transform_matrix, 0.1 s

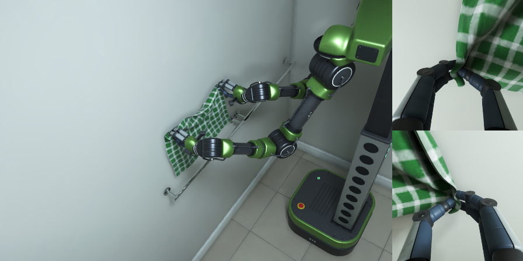R 565 304 1315, 100 1 8, -8 0 100, 0, tips 0 -9 143, 12 3 144, -12 4 145. L 562 661 1317, 100 0 8, 8 0 -100, 0, tips 0 7 143, 12 -5 145, -12 -6 145. Camera -223 1170 2309, 52 -43 -74, -76 -62 -18
right matrix: -0.006 -0.080 0.997 0.565 1.000 0.004 0.006 0.304 -0.005 0.997 0.080 1.315; gripper: 0.000; thumb: 0.000 -0.009 0.143; index: 0.012 0.003 0.144; middle: -0.012 0.004 0.145
left matrix: 0.004 0.076 0.997 0.562 -1.000 0.003 0.004 0.661 -0.003 -0.997 0.076 1.317; gripper: 0.000; thumb: 0.000 0.007 0.143; index: 0.012 -0.005 0.145; middle: -0.012 -0.006 0.145

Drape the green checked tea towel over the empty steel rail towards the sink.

right matrix: -0.006 -0.080 0.997 0.565 1.000 0.004 0.006 0.303 -0.005 0.997 0.080 1.315; thumb: 0.000 0.005 0.136; index: 0.012 -0.008 0.139; middle: -0.012 -0.009 0.139
left matrix: 0.004 0.077 0.997 0.562 -1.000 0.003 0.004 0.660 -0.003 -0.997 0.077 1.317; thumb: 0.000 -0.007 0.135; index: 0.012 0.006 0.139; middle: -0.012 0.007 0.139
